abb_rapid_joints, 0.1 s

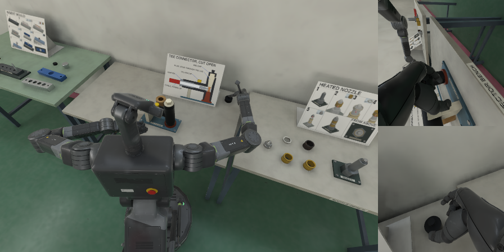R joints 63 64 -52 68 58 -37 79, 663 -542 101, 60 40 -69, 55 -83 0, 47, tips 15 4 125, 15 89 126, 7 44 74, -10 40 66, -21 39 60. L joints 58 65 -72 143 50 -34 -43, 362 75 78, 73 -26 -63, 34 94 0, 28, tips 15 -17 125, 15 -76 126, 6 -44 74, -10 -40 66, -21 -40 59. Torso joints 224. Base. Camera -331 -190 996, 61 -2 -79, 0 -100 3
T_ROB_R: MoveAbsJ [62.7,64.4,-51.8,68.1,58.5,-36.7,79.1], vmax, fine, tool0;
T_ROB_R: g_MoveTo 47.1;
T_ROB_R: Set_thumb [15.0,4.4,124.6];
T_ROB_R: Set_index [15.1,89.3,125.7];
T_ROB_R: Set_middle [6.7,43.7,73.7];
T_ROB_R: Set_ring [-9.7,39.9,66.1];
T_ROB_R: Set_little [-21.4,39.3,59.5];
T_ROB_L: MoveAbsJ [58.5,64.5,-72.0,142.9,50.0,-34.4,-43.4], vmax, fine, tool0;
T_ROB_L: g_MoveTo 27.8;
T_ROB_L: Set_thumb [15.3,-17.2,124.6];
T_ROB_L: Set_index [15.1,-76.4,125.6];
T_ROB_L: Set_middle [6.4,-43.6,73.8];
T_ROB_L: Set_ring [-9.6,-39.9,65.7];
T_ROB_L: Set_little [-21.3,-39.5,59.4];
Set_torso [224.3];
Set_base [0.0,0.0,0.0];

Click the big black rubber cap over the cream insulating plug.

T_ROB_R: MoveAbsJ [59.7,63.8,-51.9,66.3,58.4,-33.1,78.9], vmax, fine, tool0;
T_ROB_R: g_MoveTo 50.2;
T_ROB_R: Set_thumb [15.6,1.8,124.5];
T_ROB_R: Set_index [15.2,90.1,125.6];
T_ROB_R: Set_middle [6.7,43.7,73.8];
T_ROB_R: Set_ring [-9.8,40.1,65.6];
T_ROB_R: Set_little [-20.8,39.0,59.0];
T_ROB_L: MoveAbsJ [58.5,64.5,-72.0,142.9,49.9,-34.3,-43.4], vmax, fine, tool0;
T_ROB_L: g_MoveTo 28.1;
T_ROB_L: Set_thumb [15.5,-16.8,124.6];
T_ROB_L: Set_index [14.9,-76.3,125.7];
T_ROB_L: Set_ring [-9.6,-39.8,65.6];
T_ROB_L: Set_little [-21.1,-39.5,59.4];
